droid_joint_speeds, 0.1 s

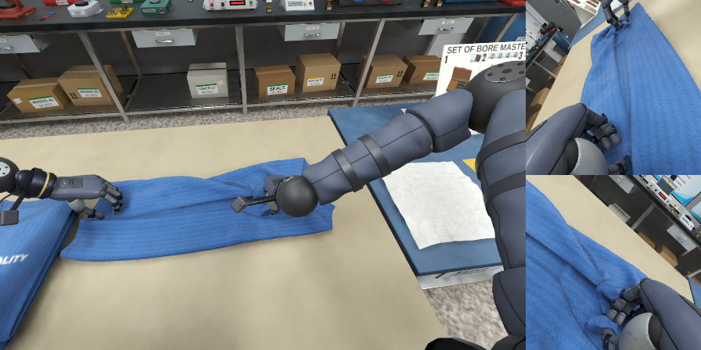R joints 100 28 -126 124 38 -68 112, 465 -75 29, 3 0 -100, 100 7 3, 13, tips 16 36 122, 21 64 124, 4 65 124, -12 65 122, -28 67 109. L joints 43 67 -49 87 108 -66 -64, 505 361 22, 1 -3 -100, -35 93 -3, 21, tips 15 -29 124, 21 -65 125, 4 -66 125, -12 -65 122, -28 -67 109. Torso joints 637. Base. Head -7 49. Camera 128 -9 546, 66 -8 -75, -12 -99 0

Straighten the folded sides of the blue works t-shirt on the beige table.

[0.00, 0.00, 0.00, -0.01, 0.01, 0.01, -0.01, 1.00, -0.002, 0.012, -0.012, 0.000, 0.000, 0.000, 0.000, 0.000, 0.000, 0.000, 0.000, 0.000, 0.000, 0.000, 0.000, 0.00, 0.00, 0.00, 0.00, 0.00, 0.00, 0.00, 0.94, 0.020, -0.132, -0.043, -0.010, 0.064, -0.014, 0.000, 0.037, -0.020, 0.000, 0.013, 0.000, 0.000, 0.011, 0.000, 0.000, 0.000, 0.000, 0.00, 0.00, 0.00]
